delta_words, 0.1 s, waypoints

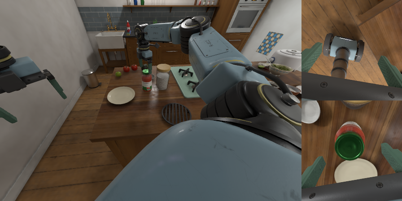R -37 316 646, 3 100 1, 53 0 -85, 110. L -328 215 205, 0 100 0, 63 0 77, 110. Camera 499, 0 69 72, 100 0 0

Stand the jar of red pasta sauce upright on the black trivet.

R right 5 down 16 away 5 tipaway 0 L right 0
